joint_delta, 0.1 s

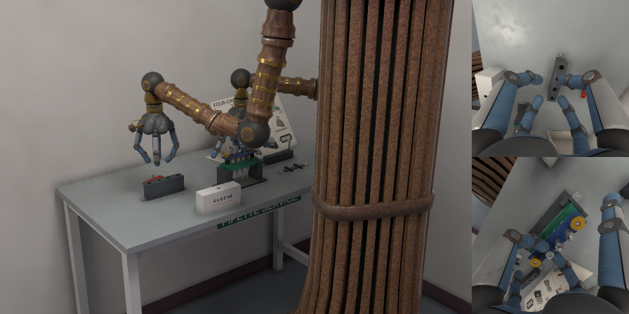R joints -23 33 -54 78 26 -98 57, 427 294 144, 0 0 -100, 94 34 0, 14, tips 0 -17 163, 129 0 171, 0 17 163, -116 0 177. L joints -70 -8 120 109 8 -113 -145, 355 631 167, 0 0 -100, 15 99 0, 50, tips 0 35 179, 35 0 179, 0 -35 179, -35 0 178. Torso joints 591. Base. Camera -1631 800 909, 91 -21 -35, -23 -97 -1

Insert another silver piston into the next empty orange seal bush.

R500500500500500500500503t500499499i500500499m500501499r500500500 L500500500500500500500501t500500500i500500500m500499500r500501500 B500500500
